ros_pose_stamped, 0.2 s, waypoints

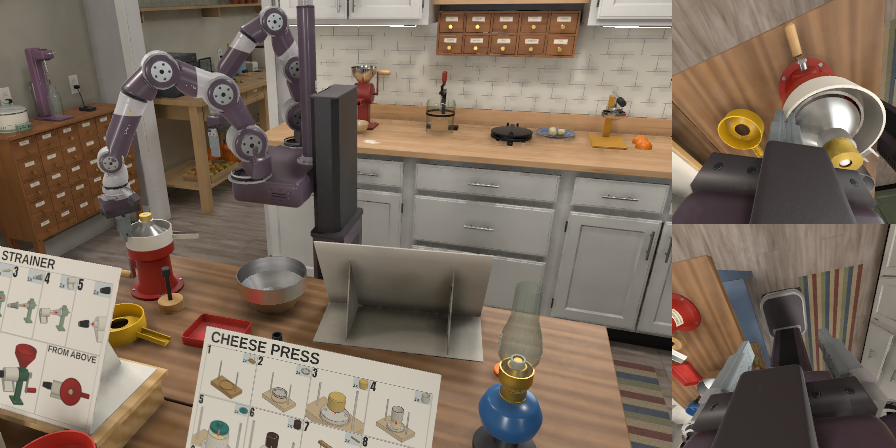R 282 -36 1102, 0 0 -100, 0 -100 0, 94. L 336 436 971, -1 0 -100, -52 -86 0, 3. Base. Camera -669 1498 1588, 30 -86 -40, -95 -33 -1
right_pose: {position: {x: 0.2823, y: -0.0364, z: 1.1024}, orientation: {x: -1.000, y: 0.000, z: 0.001, w: 0.000}}
right_gripper: {position: 0.0940}
left_pose: {position: {x: 0.3356, y: 0.4364, z: 0.9714}, orientation: {x: 0.963, y: -0.269, z: -0.003, w: 0.001}}
left_gripper: {position: 0.0027}
base: {forward: 0.0000, left: 0.0000, turn_left: 0.000}

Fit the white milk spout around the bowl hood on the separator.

right_pose: {position: {x: 0.2825, y: -0.0362, z: 1.1023}, orientation: {x: -1.000, y: 0.000, z: 0.001, w: 0.001}}
left_pose: {position: {x: 0.3349, y: 0.4363, z: 0.9711}, orientation: {x: 0.963, y: -0.269, z: -0.007, w: 0.004}}
left_gripper: {position: 0.0167}
base: {forward: 0.0001, left: -0.0002, turn_left: 0.000}
